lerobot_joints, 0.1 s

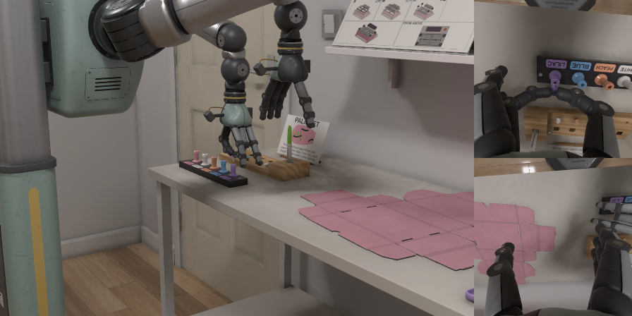R joints 118 46 -107 119 -84 18 70, 463 -225 208, 0 0 -100, -1 100 0, 126, tips 0 -75 145, 23 74 147, 0 74 147, -23 74 147. L joints 99 10 -108 102 -70 8 91, 448 -12 72, -4 -2 -100, 1 100 -2, 4, tips 0 13 129, 23 -78 144, 0 -8 130, -23 -86 142. Torso joints 687. Base. Camera -445 -1340 448, 55 80 -23, 83 -56 -1
{"right_j1.pos": 117.7, "right_j2.pos": 46.3, "right_j3.pos": -107.0, "right_j4.pos": 118.8, "right_j5.pos": -83.9, "right_j6.pos": 18.0, "right_j7.pos": 70.3, "right_grip.pos": 100, "right_thumb_x.pos": 0.0, "right_thumb_y.pos": -75.3, "right_thumb_z.pos": 145.1, "right_index_x.pos": 23.0, "right_index_y.pos": 73.7, "right_index_z.pos": 146.7, "right_middle_x.pos": 0.0, "right_middle_y.pos": 73.7, "right_middle_z.pos": 146.7, "right_ring_x.pos": -23.0, "right_ring_y.pos": 73.7, "right_ring_z.pos": 146.7, "left_j1.pos": 99.4, "left_j2.pos": 9.6, "left_j3.pos": -108.4, "left_j4.pos": 102.0, "left_j5.pos": -70.2, "left_j6.pos": 7.7, "left_j7.pos": 91.2, "left_grip.pos": 3, "left_thumb_x.pos": 0.0, "left_thumb_y.pos": 13.0, "left_thumb_z.pos": 128.8, "left_index_x.pos": 23.0, "left_index_y.pos": -77.7, "left_index_z.pos": 144.4, "left_middle_x.pos": 0.0, "left_middle_y.pos": -8.3, "left_middle_z.pos": 130.2, "left_ring_x.pos": -23.0, "left_ring_y.pos": -86.4, "left_ring_z.pos": 141.7, "t1.pos": 686.9, "forward.pos": 0.0, "left.pos": 0.0, "turn_left.pos": 0.0}

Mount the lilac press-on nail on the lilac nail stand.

{"right_j1.pos": 117.7, "right_j2.pos": 46.3, "right_j3.pos": -107.0, "right_j4.pos": 118.8, "right_j5.pos": -83.9, "right_j6.pos": 18.0, "right_j7.pos": 70.3, "right_grip.pos": 100, "right_thumb_x.pos": 0.0, "right_thumb_y.pos": -75.3, "right_thumb_z.pos": 145.1, "right_index_x.pos": 23.0, "right_index_y.pos": 73.6, "right_index_z.pos": 146.8, "right_middle_x.pos": 0.0, "right_middle_y.pos": 73.6, "right_middle_z.pos": 146.8, "right_ring_x.pos": -23.0, "right_ring_y.pos": 73.6, "right_ring_z.pos": 146.8, "left_j1.pos": 99.2, "left_j2.pos": 9.6, "left_j3.pos": -108.5, "left_j4.pos": 102.0, "left_j5.pos": -70.0, "left_j6.pos": 7.5, "left_j7.pos": 91.1, "left_grip.pos": 0, "left_thumb_x.pos": 0.0, "left_thumb_y.pos": 9.8, "left_thumb_z.pos": 127.3, "left_index_x.pos": 23.0, "left_index_y.pos": -78.5, "left_index_z.pos": 144.4, "left_middle_x.pos": 0.0, "left_middle_y.pos": -1.8, "left_middle_z.pos": 126.6, "left_ring_x.pos": -23.0, "left_ring_y.pos": -89.7, "left_ring_z.pos": 139.3, "t1.pos": 686.9, "forward.pos": -0.1, "left.pos": -0.1, "turn_left.pos": 0.0}
